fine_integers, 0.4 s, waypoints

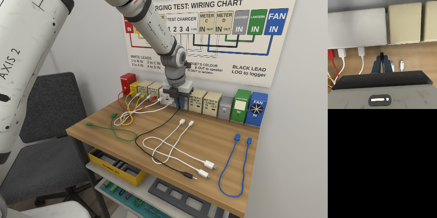R 494 -443 50, 19 -17 -97, -67 -74 0, 9. Base. Camera -108 -260 398, 85 -16 -50, -21 -98 -5
49406,-44348,5043,28263,-10907,3642,878,0,0,0

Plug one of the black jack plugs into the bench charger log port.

49594,-44500,5074,28253,-10907,3659,0,2,-7,3
